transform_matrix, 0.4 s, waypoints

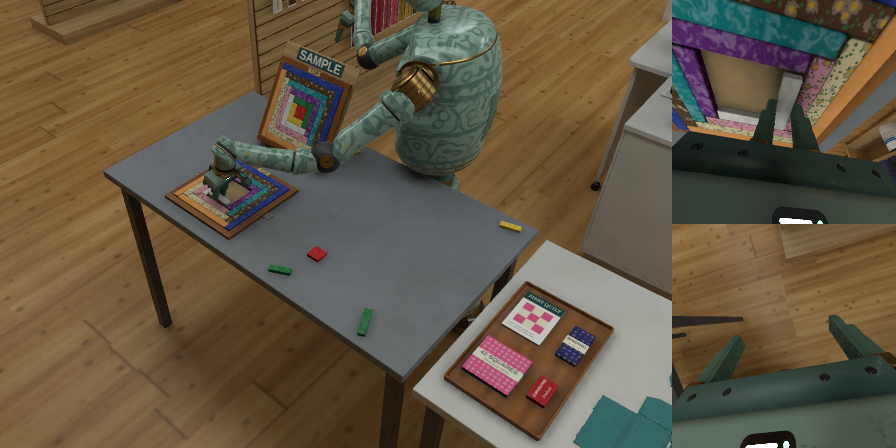R 492 -516 154, 33 -19 -93, -43 -90 3, 110. L 610 456 40, 29 -13 -95, 39 92 0, 20. Base. Camera -217 1814 1313, 23 -71 -67, -95 -31 0
right matrix: 0.843 -0.426 0.328 0.492 -0.384 -0.904 -0.187 -0.516 0.376 0.032 -0.926 0.154; gripper: 0.110
left matrix: -0.873 0.389 0.293 0.610 0.368 0.921 -0.126 0.456 -0.319 -0.002 -0.948 0.040; gripper: 0.020
base: 0.000 0.000 0.000

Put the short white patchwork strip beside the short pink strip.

left matrix: -0.886 0.389 0.252 0.611 0.374 0.921 -0.107 0.457 -0.274 -0.001 -0.962 0.034; gripper: 0.011
